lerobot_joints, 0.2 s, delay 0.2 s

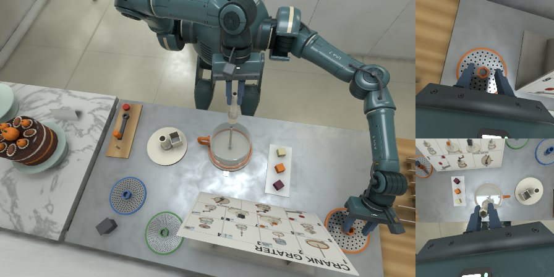R joints 142 0 -99 75 -56 88 62, 412 80 1138, 34 5 -94, 18 -98 1, 16. L joints 100 54 -113 51 -73 49 -7, 656 517 860, 55 1 -84, 0 -100 -2, 47. Torso joints 265. Base. Camera 742 106 1648, -37 -14 -92, -19 98 -7
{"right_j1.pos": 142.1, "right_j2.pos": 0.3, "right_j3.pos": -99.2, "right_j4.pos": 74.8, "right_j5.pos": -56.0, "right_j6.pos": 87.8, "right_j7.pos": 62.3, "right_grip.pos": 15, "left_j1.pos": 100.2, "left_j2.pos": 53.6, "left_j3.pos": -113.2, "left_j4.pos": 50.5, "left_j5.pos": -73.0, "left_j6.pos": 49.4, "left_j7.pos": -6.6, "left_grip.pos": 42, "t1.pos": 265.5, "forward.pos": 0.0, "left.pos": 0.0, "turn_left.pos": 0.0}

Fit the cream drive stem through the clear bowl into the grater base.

{"right_j1.pos": 141.1, "right_j2.pos": -0.3, "right_j3.pos": -101.0, "right_j4.pos": 72.4, "right_j5.pos": -55.7, "right_j6.pos": 87.2, "right_j7.pos": 60.2, "right_grip.pos": 0, "left_j1.pos": 100.2, "left_j2.pos": 53.7, "left_j3.pos": -113.1, "left_j4.pos": 50.6, "left_j5.pos": -73.0, "left_j6.pos": 49.4, "left_j7.pos": -6.7, "left_grip.pos": 42, "t1.pos": 265.7, "forward.pos": -0.1, "left.pos": 0.1, "turn_left.pos": 0.0}
